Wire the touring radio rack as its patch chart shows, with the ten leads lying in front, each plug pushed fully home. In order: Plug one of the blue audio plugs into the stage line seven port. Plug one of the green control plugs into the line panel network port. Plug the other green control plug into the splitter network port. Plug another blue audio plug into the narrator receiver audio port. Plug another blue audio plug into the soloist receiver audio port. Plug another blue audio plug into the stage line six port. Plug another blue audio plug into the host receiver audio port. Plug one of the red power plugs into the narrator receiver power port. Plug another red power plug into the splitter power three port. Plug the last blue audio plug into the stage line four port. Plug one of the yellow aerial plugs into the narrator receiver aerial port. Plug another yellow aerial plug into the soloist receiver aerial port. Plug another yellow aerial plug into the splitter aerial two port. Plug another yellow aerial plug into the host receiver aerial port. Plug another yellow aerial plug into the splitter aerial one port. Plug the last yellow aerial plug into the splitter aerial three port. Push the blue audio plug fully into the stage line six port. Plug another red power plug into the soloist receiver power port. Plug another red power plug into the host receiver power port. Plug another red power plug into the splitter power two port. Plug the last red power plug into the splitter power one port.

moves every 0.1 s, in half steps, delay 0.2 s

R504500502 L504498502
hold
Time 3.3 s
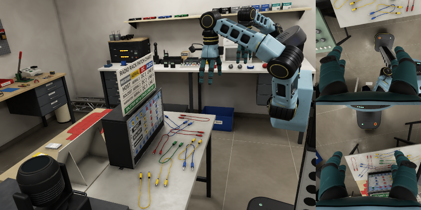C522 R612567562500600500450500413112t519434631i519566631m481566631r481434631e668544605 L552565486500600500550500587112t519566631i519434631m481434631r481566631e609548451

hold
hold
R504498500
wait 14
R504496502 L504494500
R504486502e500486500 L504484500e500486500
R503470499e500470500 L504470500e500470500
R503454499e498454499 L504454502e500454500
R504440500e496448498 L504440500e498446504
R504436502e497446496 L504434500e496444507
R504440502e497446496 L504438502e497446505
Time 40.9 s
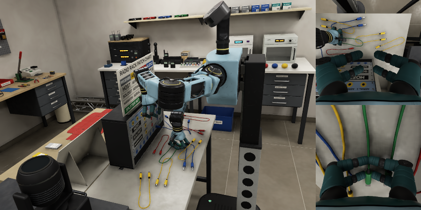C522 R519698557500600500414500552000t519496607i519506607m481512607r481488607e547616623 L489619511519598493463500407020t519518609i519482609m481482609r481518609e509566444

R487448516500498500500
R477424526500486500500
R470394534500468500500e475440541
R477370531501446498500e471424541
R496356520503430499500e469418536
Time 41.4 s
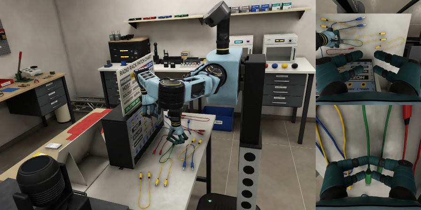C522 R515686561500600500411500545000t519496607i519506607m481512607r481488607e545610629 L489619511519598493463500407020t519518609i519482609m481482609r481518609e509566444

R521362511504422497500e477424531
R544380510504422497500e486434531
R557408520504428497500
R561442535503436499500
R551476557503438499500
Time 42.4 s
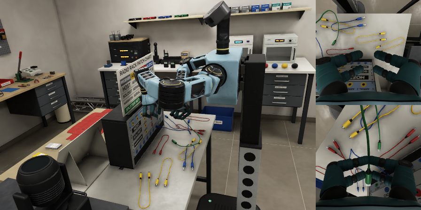C522 R525661582498600502417499444000t519496607i519506607m481512607r481488607e550590652 L489619511519598493463500407020t519518609i519482609m481482609r481518609e509566444

R456582619504418502500
R449576607502434501500
R450562584502454501500
R456544560
R467528536
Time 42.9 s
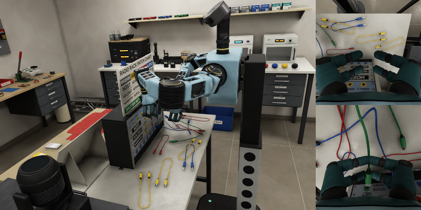C522 R516677606497600501460500408000t519496607i519506607m481512607r481488607e560588660 L489619511518598493463500407020t519518609i519482609m481482609r481518609e509566444

R478516520
R488508509
hold
R499500502
hold
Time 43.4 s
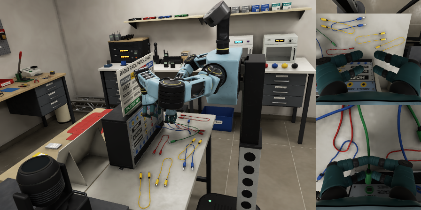C522 R511682611496600502464500407000t519496607i519506607m481512607r481488607e559590659 L489619511518598493463500407020t519518609i519482609m481482609r481518609e509566444

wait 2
R492496502499494502500
R483494507499490502500
R477496508500490500500
R479498509
R483502507
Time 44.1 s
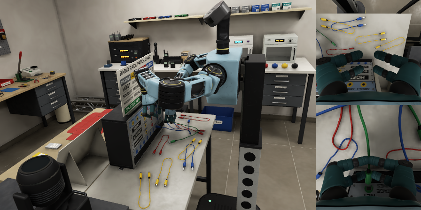C522 R509681612496600501467500406000t519496607i519506607m481512607r481488607e558589659 L489619511518598493463500407020t519518609i519482609m481482609r481518609e509566444

R485504506
R488502505
R490500506
R487498507
R482498508
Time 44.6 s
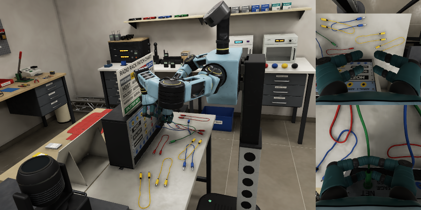C522 R505682613496600502468500405000t519496607i519506607m481512607r481488607e557590658 L489619511518598493463500407020t519518609i519482609m481482609r481518609e509566444

R479498509
R479500509
hold
R487500507
hold
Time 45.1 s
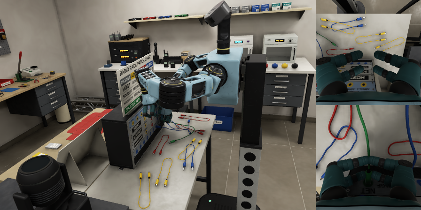C522 R503682614496600502469500405000t519496607i519506607m481512607r481488607e556590657 L490619511518598493463500407020t519518609i519482609m481482609r481518609e509566444

hold
hold
R496500503
R503500499500500500500
R505500498
R505500498
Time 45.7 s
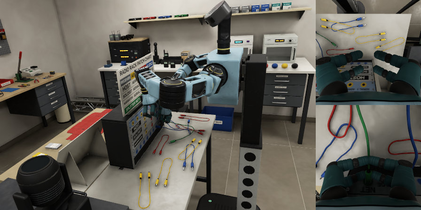C522 R503682614495600502469500405000t519496607i519506607m481512607r481488607e556590657 L490619511518598493463500407020t519518609i519482609m481482609r481518609e509566444

hold
hold
hold
Rt500505494i500489490m500487490r500513490
Rt500494500i500502498m500497498r500502498
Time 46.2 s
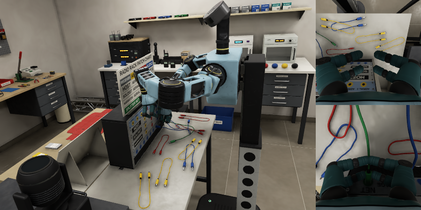C522 R503682614495600502468500405000t519496607i519506607m481512607r481488607e556590657 L489619511518598493463500407020t519518609i519482609m481482609r481518609e509566444

Rt500488502i500512502m500505502r500494502
Rt500486502i500514502m500507502r500493502
R504500500t500489502i500513503m500507502r500494502
Rt500496501i500505501m500504501
Rm500501500r500499500
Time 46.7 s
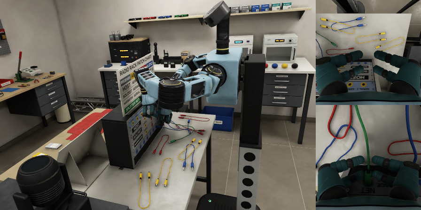C522 R503682614496600502469500405020t519482609i519518609m481518609r481482609e556590657 L489619511518598493463500407020t519518609i519482609m481482609r481518609e509566444

R503498499t500501500
R505490498e499490502
R511480497e500486504
R519466494498500499500e507476513
R526456489499500497500e510478515
R535454473497500496500e508480511
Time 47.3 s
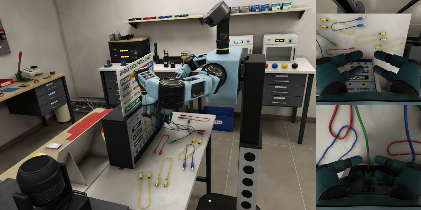C522 R504680613496600502469500405022t519481609i519519609m481519609r481481609e557588658 L489619511519598493463500407020t519518609i519482609m481482609r481518609e509566444

R537458452498496495500
R535474423498482495500
R525490400498460495500
R512508386498434495500
R499520385499414497500
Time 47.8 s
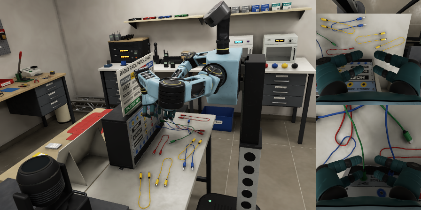C522 R511672604498600500474500403022t519481609i519519609m481519609r481481609e555586657 L489619511518598493463500407020t519518609i519482609m481482609r481518609e509566444

R492526393498414499500
R491524404500428500500e445516422
R494518424500454500500
R497512443
R499508463
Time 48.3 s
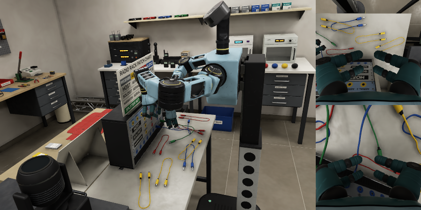C522 R510676581501600500529500404022t519481609i519519609m481519609r481481609e542590641 L489619511518598493463500407020t519518609i519482609m481482609r481518609e509566444

R501504478
R501502489
R500500496499500502500
R501500498
hold
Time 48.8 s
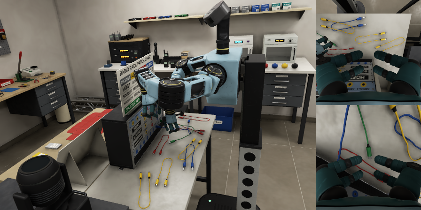C522 R509678574501600500534500406022t519481609i519519609m481519609r481481609e540591637 L489619511518598493463500407020t519518609i519482609m481482609r481518609e509566444

hold
hold
R511518506500496500500
R521540511500490500500
R534566516500484500500
R541582520499480502500
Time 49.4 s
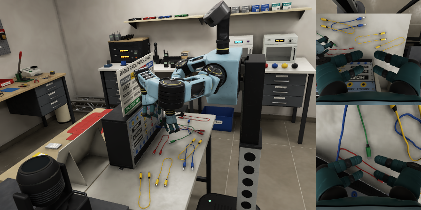C522 R510681574500600500536500407022t519481609i519519609m481519609r481481609e540592637 L489619511518598493463500407020t519518609i519482609m481482609r481518609e509566444

R534580516499484502500
R524566511
R513544505500496500500
R505526503
R502514501
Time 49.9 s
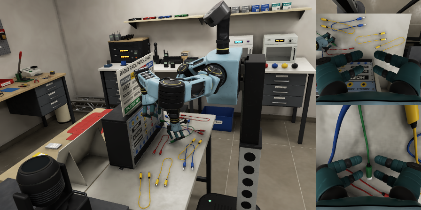C522 R516696577500600500545500411022t519481609i519519609m481519609r481481609e543600636 L489619511518598493463500407020t519518609i519482609m481482609r481518609e509566444

R502510501e497500494
R502508501
R504506502
hold
hold
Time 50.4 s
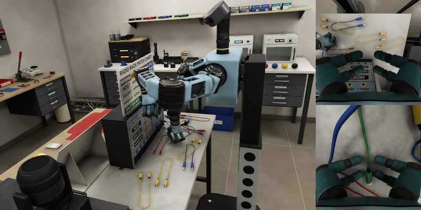C522 R516698577500600500546500411021t519481609i519519609m481519609r481481609e543600635 L489619511518598493463500407020t519518609i519482609m481482609r481518609e509566444

Rt500505500i500495500m500495500r500505500
hold
hold
Rt500504501i500496501m500496501r500504501
Rt500504501i500496501m500501501r500499501
Rt500504501i500496501
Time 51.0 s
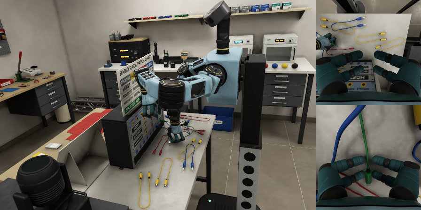C522 R516698577500600500546500411010t519487608i519514608m481514608r481486608e543600635 L489619511518598493463500407020t519518609i519482609m481482609r481518609e509566444

Rt500505500i500496500
Rt500504501i500496501
Rt500504501i500496501
Rt500505501i500496501
Rt500502499i500497498m500497499r500503499
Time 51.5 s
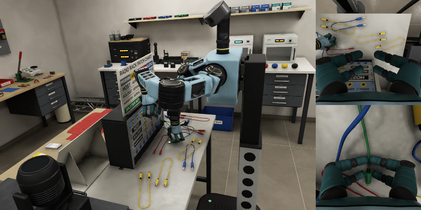C522 R516698577500600500546500411000t519493609i519509609m481515609r481485609e543600635 L489619511518598493463500407020t519518609i519482609m481482609r481518609e509566444

Rt500507494i500488491m500488492r500512492
Rt500511489i500482483m500481485r500519485
Rt500513489i500480482m500481484r500519484
R502500501
R502490501i500483484
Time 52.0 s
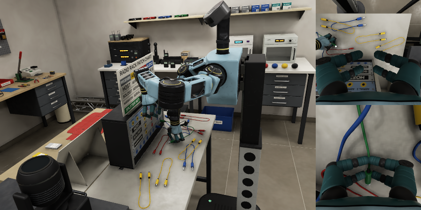C522 R516698577500600500546500411000t519495607i519506607m481512607r481488607e543601635 L489619511519598493463500407020t519518609i519482609m481482609r481518609e509566444

R503476499
R502458492
R502444488
R502428496500504500500
R500414516500512500500
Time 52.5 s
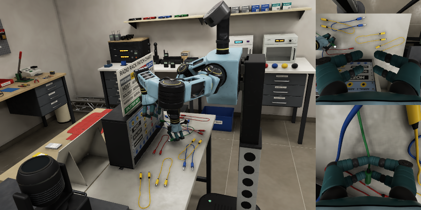C522 R516692576500600500545500411000t519495607i519506607m481512607r481488607e542598636 L489619511519598493463500407020t519518609i519482609m481482609r481518609e509566444

R498396545499530502500
R499382568499550502500e533428577
R500370584499568502500
R500366591499578502500
R501366594500582500500
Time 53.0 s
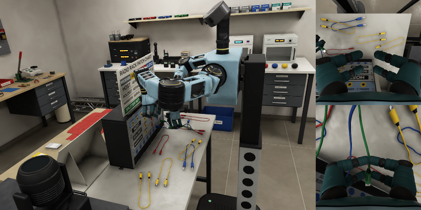C522 R515670585498600499522500402000t519495607i519506607m481512607r481488607e547585649 L489619511519598493463500407020t519518609i519482609m481482609r481518609e509566444

R500368591500578500500
R498378588502566501500
R494394579502550501500
R486424563501530498500
R481450547501514498500e521474511
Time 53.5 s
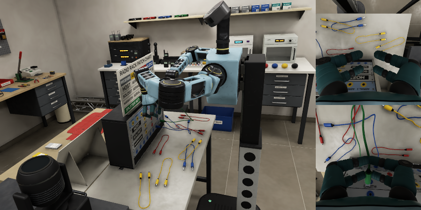C522 R515643604496600500470499405000t519496607i519506607m481512607r481488607e562573664 L489619511519598493463500407020t519518609i519482609m481482609r481518609e509566444

R481474531
R486488517
R492496507
R498500504
R499500502
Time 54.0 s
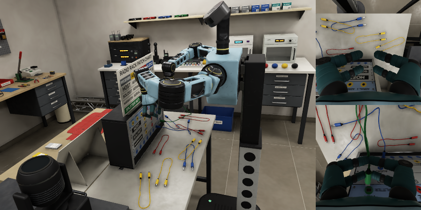C522 R511637611497600501464500407000t519496607i519506607m481512607r481488607e565569665 L489619511519598493463500407020t519518609i519482609m481482609r481518609e509566444

R502500501
hold
hold
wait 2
R494498503500496500500
R485496506500490500500
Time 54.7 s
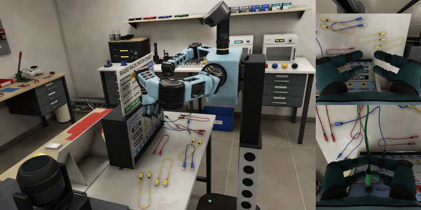C522 R511637611497600501464500407000t519496607i519506607m481512607r481488607e565569665 L489619511518598493463500407020t519518609i519482609m481482609r481518609e509566444

R480496507
R482498508
R485502508
R487504507
R488502505
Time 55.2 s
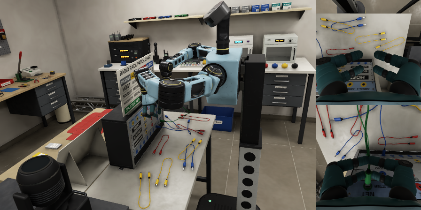C522 R507637612497600501469500405000t519496607i519506607m481512607r481488607e563570664 L489619511518598493463500407020t519518609i519482609m481482609r481518609e509566444

R489500503
R486498504
R484498509
R481500510
R481500510
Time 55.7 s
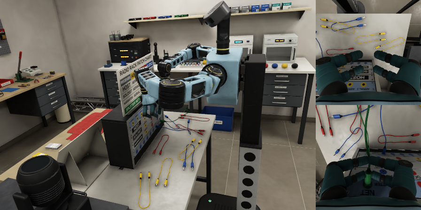C522 R504637613497600501469500405000t519496607i519506607m481512607r481488607e562570663 L490619511518598493463500407020t519518609i519482609m481482609r481518609e509566444

R482500508
hold
hold
hold
hold
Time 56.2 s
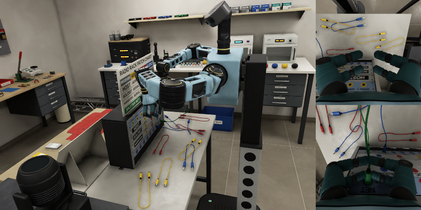C522 R502637614497600501469500405000t519496607i519506607m481512607r481488607e561570663 L490619511518598493463500407020t519518609i519482609m481482609r481518609e509566444

R499500502500500500500
R503500499
R505500498
hold
R505498498
hold
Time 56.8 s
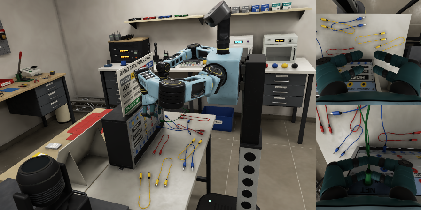C522 R503637614496600501469500405000t519496607i519506607m481512607r481488607e562570663 L489619511519598493463500407020t519518609i519482609m481482609r481518609e509566444

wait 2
Rt500505494i500489490m500487490r500513490
Rt500495500i500502498m500498498r500503498
Rt500488501i500511501m500506501r500495501
Rt500487502i500514502m500507502r500493501
Rt500489502i500513503m500507502r500494502
